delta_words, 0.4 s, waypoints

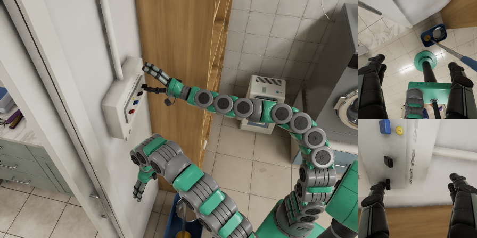R -128 778 857, -93 -17 33, 10 -97 -22, 126, tips 0 -76 145, 12 74 147, -12 74 147. L -118 1081 549, 0 100 0, 68 0 73, 126, tips 0 75 145, 12 -74 147, -12 -74 147. Camera 2242, 0 77 64, 100 0 0

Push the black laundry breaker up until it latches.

R right 2 up 7 near 1 tipaway 0t500501500i500500500m500500500
